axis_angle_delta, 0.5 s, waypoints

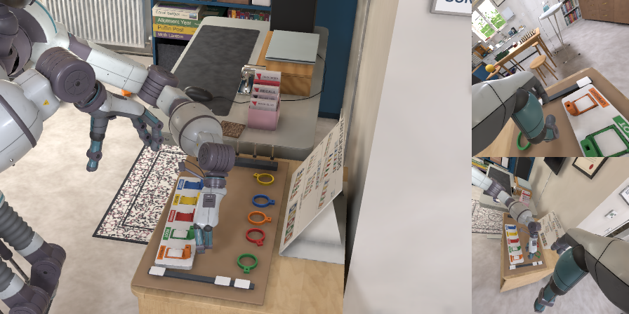R 477 -342 523, 0 0 -100, 72 70 0, 119, tips 21 -14 152, 30 130 154, 6 130 155. L 631 -109 69, -1 -3 -100, 1 100 -3, 19, tips 24 -31 133, 25 -85 135, 9 -54 92. Camera 739 -1412 1230, -2 84 -55, 100 4 3

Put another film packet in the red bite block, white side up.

right position: -0.1 0.0 0.1; rotation: 0.78 -0.62 0.03 0.2; thumb: 0.0 0.0 0.0; index: 0.0 0.0 0.0; middle: 0.0 0.0 0.0
left position: 7.9 -8.7 -1.1; rotation: 0.00 -0.17 -0.99 2.0; gripper: 1.8; thumb: 0.0 0.0 0.0; index: 0.0 0.0 0.0; middle: 0.0 0.0 0.0
